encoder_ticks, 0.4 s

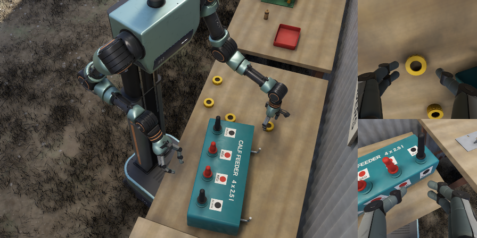R joints -45 0 132 -1 -47 91, 331 -240 231, 64 -1 -77, -1 -100 0, 42, tips 0 -31 146, 12 29 147, -12 29 147. L joints 12 10 62 10 -74 88, 461 324 55, 0 0 -100, 4 -100 0, 75, tips 0 47 145, 12 -46 147, -12 -46 147. Torso joints 917. Base. Camera 902 -812 1685, -40 43 -81, 75 66 -3
1540,2049,3545,2041,1515,3086,42,0,-31,146,12,29,147,-12,29,147,2185,2161,2752,2162,1204,3044,75,0,47,145,12,-46,147,-12,-46,147,917,0,0,2048

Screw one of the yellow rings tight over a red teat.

1540,2049,3545,2041,1515,3087,42,0,-31,146,12,29,146,-12,29,147,2196,2158,2696,2161,1248,3035,68,0,45,145,12,-44,147,-12,-44,147,917,0,0,2048
